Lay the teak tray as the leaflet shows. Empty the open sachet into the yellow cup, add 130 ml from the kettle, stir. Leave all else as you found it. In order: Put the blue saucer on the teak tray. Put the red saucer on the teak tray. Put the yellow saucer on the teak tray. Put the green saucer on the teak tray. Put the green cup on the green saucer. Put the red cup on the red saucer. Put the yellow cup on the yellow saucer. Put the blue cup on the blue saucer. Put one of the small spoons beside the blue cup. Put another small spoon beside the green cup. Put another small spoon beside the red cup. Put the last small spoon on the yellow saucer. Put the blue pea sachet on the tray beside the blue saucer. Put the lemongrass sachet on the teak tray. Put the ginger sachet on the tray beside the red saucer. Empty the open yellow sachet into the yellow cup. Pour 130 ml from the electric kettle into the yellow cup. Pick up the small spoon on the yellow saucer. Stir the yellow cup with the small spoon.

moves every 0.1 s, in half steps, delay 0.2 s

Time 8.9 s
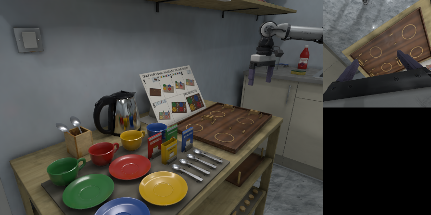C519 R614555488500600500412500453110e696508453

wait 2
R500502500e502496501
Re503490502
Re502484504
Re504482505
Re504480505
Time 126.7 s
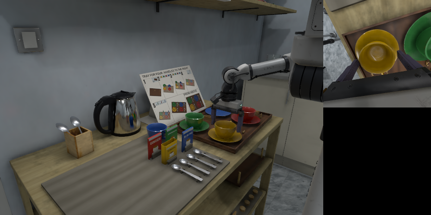C519 R571597461500600500428500569110e655516440

R500450500
R500474500
hold
hold
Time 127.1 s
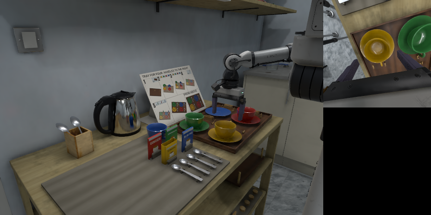C519 R571584461500600500428500569110e657510438

hold
B500498500
B499494500
B499489500
R502500501 B498483500
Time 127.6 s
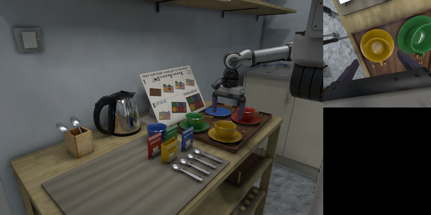C519 R571583461500600500428500569110e657509438

B498477500
B497472500
B497467500
B497464500
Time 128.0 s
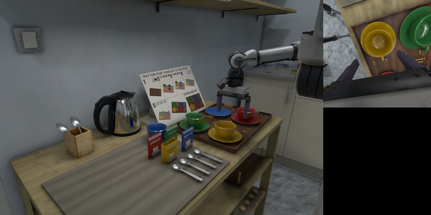C519 R578583464500600500428500569110e662509440

B497460500
B496458500
B495456500
B495455500
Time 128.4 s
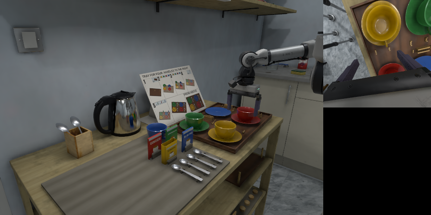C519 R592583470500600500428500570110e676509446

B496455500
B496456500
B496457500
B496460500
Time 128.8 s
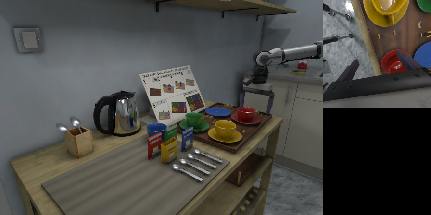C519 R609583477500600500428500570110e693509453

B497463500
B497467500
B497471500
B498477500
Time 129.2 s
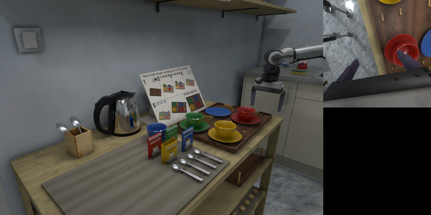C519 R624583484500600500428500570110e708509459

B499482500
B499488500
B499494500
hold
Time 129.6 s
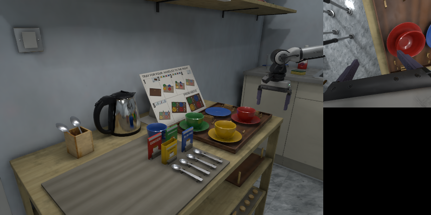C519 R632583487500600500428500570110e717509463

hold
hold
hold
hold
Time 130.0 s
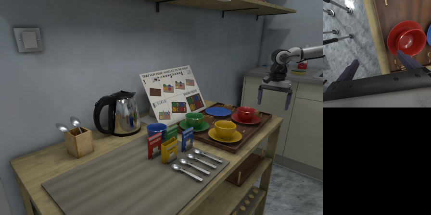C519 R633583487500600500428500570110e719509464

hold
R481496496500506500500
R458492492500514500500
R426488487500522500500
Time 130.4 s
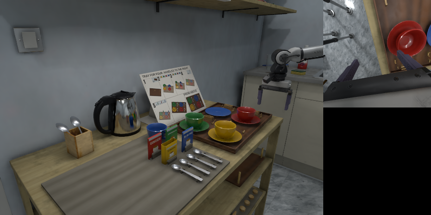C519 R633583487500600500428500570110e719509464

R405488484500528500500
R391488480500532500500
R387490480500534500500
R384492481500534500500
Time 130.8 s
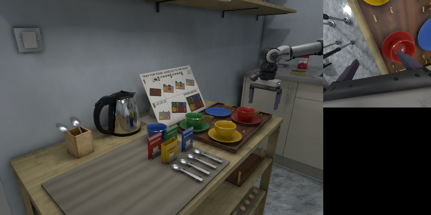C519 R617581485500600500441500581110e708508472

R382496480500532500500
R383498478502532501500
R383498478501532503500
R382498480501532503500
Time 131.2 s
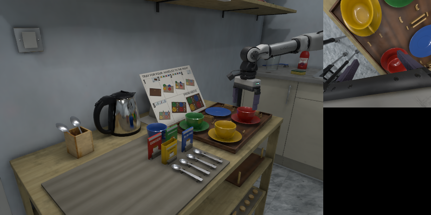C519 R593580481501600500461501592110e685506484

R382500480499532502500
R383500478500532500500
R383500478500532500500
R382498480502530501500
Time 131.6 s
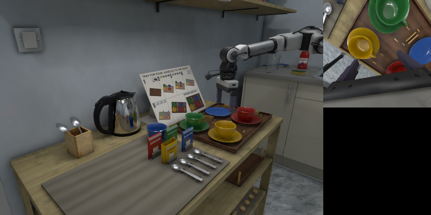C519 R570580476500600499483501599110e661506488

R382500480502530501500
R382500480502532501500
R382500480501532503500
R382502480501532503500
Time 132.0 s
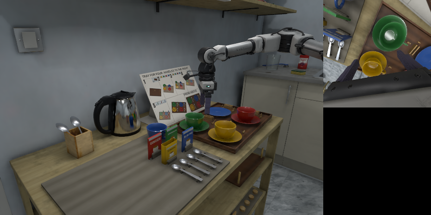C519 R546580472501600500505500600110e636507486

R384508481499532502500
R384516481500534500500
R386522482502534501500
R393526481502532501500
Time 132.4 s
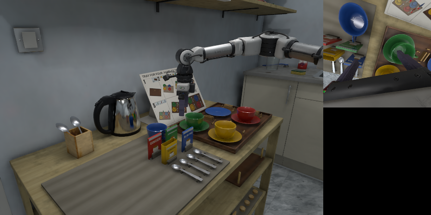C519 R522581468500600499528501596110e613510478

R402530485501528503500
R425528489501522503500
R448522493502516501500
R475510499
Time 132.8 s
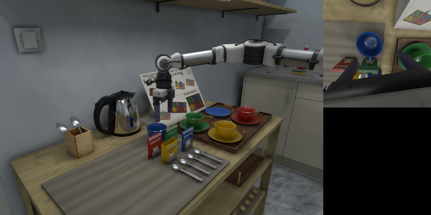C519 R501586464500600499548500588110e592517463

hold
hold
hold
hold
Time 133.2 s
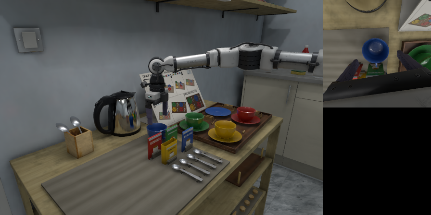C519 R496588463500600500553500585110e585520456

hold
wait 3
R497500501
hold
R498500499
